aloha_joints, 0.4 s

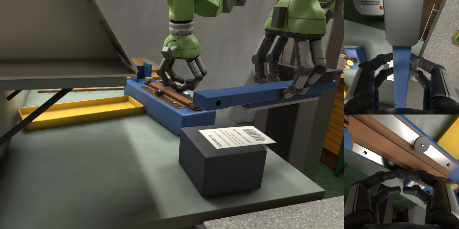R joints -34 15 55 28 128 137 -140, 478 74 75, -15 -9 -99, 53 -85 0, 16, tips 18 -17 130, 18 15 130, -18 10 128, -18 -10 129. L joints 26 -7 80 40 119 150 2, 483 396 160, 0 0 -100, 1 100 0, 29, tips 19 22 146, 18 -23 146, -18 -23 146, -18 22 146. Torso joints 828. Base. Camera 926 732 292, -50 -79 -35, -85 52 5
[0.457, -0.119, 1.400, 0.700, 2.070, 2.611, 0.034, 0.23, 0.019, 0.022, 0.146, 0.018, -0.023, 0.146, -0.018, -0.023, 0.146, -0.018, 0.022, 0.146, -0.593, 0.266, 0.951, 0.492, 2.241, 2.399, -2.447, 0.13, 0.018, -0.017, 0.130, 0.018, 0.015, 0.130, -0.018, 0.010, 0.128, -0.018, -0.010, 0.129, 0.828, 0.000, 0.000, 0.000]

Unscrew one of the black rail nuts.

[0.457, -0.121, 1.406, 0.698, 2.068, 2.614, 0.032, 0.11, 0.019, -0.010, 0.130, 0.018, 0.024, 0.116, -0.017, 0.023, 0.116, -0.018, -0.023, 0.118, -0.581, 0.275, 0.899, 0.551, 2.261, 2.429, -2.220, 0.16, 0.018, -0.019, 0.130, 0.018, 0.017, 0.130, -0.018, 0.013, 0.128, -0.018, -0.013, 0.129, 0.828, 0.000, 0.000, 0.000]
